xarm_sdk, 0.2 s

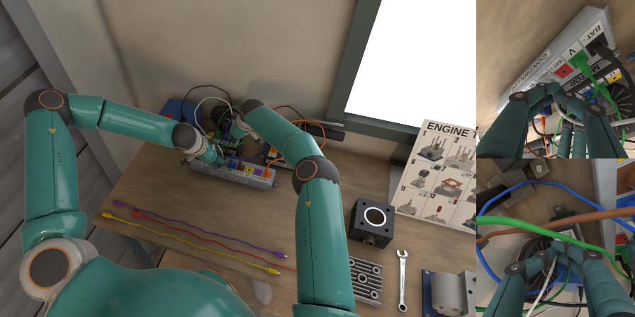R 680 130 888, 35 35 -87, -90 38 -21, 0, tips 0 -6 144, 12 2 144, -12 8 147. L 575 148 878, 47 -20 -86, 69 70 21, 0, tips 0 6 145, 12 -1 144, -12 -8 147. Base. Camera 5 -138 1685, 57 22 -79, 34 -94 -2
right.set_servo_cartesian([679.9, 129.7, 888.5, -166.2, 26.6, -106.5])
right.set_gripper_position(0)
right.move_thumb(0.0, -5.9, 144.2)
right.move_index(11.5, 1.7, 144.4)
right.move_middle(-11.5, 8.4, 147.0)
left.set_servo_cartesian([574.6, 147.5, 878.3, 166.0, 27.8, 128.9])
left.set_gripper_position(0)
left.move_thumb(0.0, 6.3, 145.2)
left.move_index(11.5, -0.9, 144.3)
left.move_middle(-11.5, -8.3, 147.1)
base.move(0.0, 0.0, 0.0)

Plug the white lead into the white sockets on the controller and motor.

right.set_servo_cartesian([679.7, 129.2, 879.5, -166.2, 26.5, -106.5])
right.set_gripper_position(4)
right.move_thumb(0.0, 16.9, 131.0)
right.move_index(11.5, -13.5, 136.7)
right.move_middle(-11.5, -13.1, 136.6)
left.set_servo_cartesian([574.2, 148.6, 870.3, 166.2, 27.6, 128.9])
left.move_thumb(0.0, -18.4, 130.3)
left.move_index(11.5, 13.4, 136.7)
left.move_middle(-11.5, 12.9, 136.7)
base.move(-0.1, 0.0, 0.0)
